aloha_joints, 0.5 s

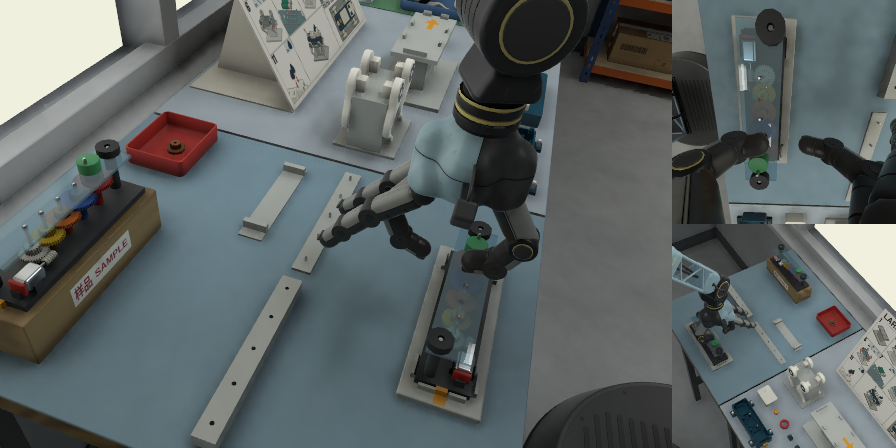R joints -2 22 13 125 -8 34 24, 564 117 65, 0 0 -100, 100 -7 0, 33, tips 0 -29 157, 30 124 157, 0 27 160, -30 123 159. Torso joints 392. Camera 595 589 502, 15 -74 -66, -96 -26 8
[-0.029, 0.386, 0.228, 2.174, -0.145, 0.594, 0.427, 0.22, 0.000, -0.029, 0.157, 0.030, 0.124, 0.157, 0.000, 0.027, 0.160, -0.030, 0.123, 0.159, 0.392]

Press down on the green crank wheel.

[-0.004, 0.347, 0.203, 2.131, -0.022, 0.755, 0.545, 0.14, 0.000, -0.024, 0.158, 0.030, 0.124, 0.157, 0.000, 0.020, 0.160, -0.030, 0.125, 0.157, 0.392]
